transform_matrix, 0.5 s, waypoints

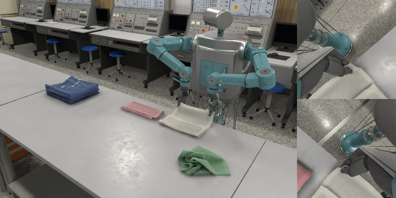R 393 -104 852, 59 -1 -81, -81 1 -59, 0, tips 14 38 125, 22 47 125, 4 47 126. L 396 120 852, 59 -1 -81, 81 -1 59, 0, tips 15 -39 125, 22 -51 126, 4 -49 125. Base. Camera 1721 642 1598, -72 -55 -42, -60 80 0
right matrix: -0.017 -0.808 0.589 0.393 -1.000 0.012 -0.011 -0.104 0.002 -0.589 -0.808 0.852; gripper: 0.000; thumb: 0.014 0.038 0.125; index: 0.022 0.047 0.125; middle: 0.004 0.047 0.126
left matrix: 0.012 0.806 0.591 0.396 1.000 -0.011 -0.005 0.120 0.002 0.591 -0.807 0.852; gripper: 0.000; thumb: 0.015 -0.039 0.125; index: 0.022 -0.051 0.126; middle: 0.004 -0.049 0.125
base: 0.000 0.000 0.000

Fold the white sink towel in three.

right matrix: -0.016 -0.909 0.416 0.419 -1.000 0.015 -0.005 -0.105 -0.001 -0.416 -0.910 0.881; thumb: 0.020 0.074 0.106; index: 0.018 0.025 0.112; middle: 0.005 0.035 0.119
left matrix: 0.009 0.909 0.418 0.421 1.000 -0.010 -0.001 0.123 0.003 0.418 -0.909 0.881; thumb: 0.020 -0.076 0.106; index: 0.018 -0.025 0.112; middle: 0.005 -0.038 0.119
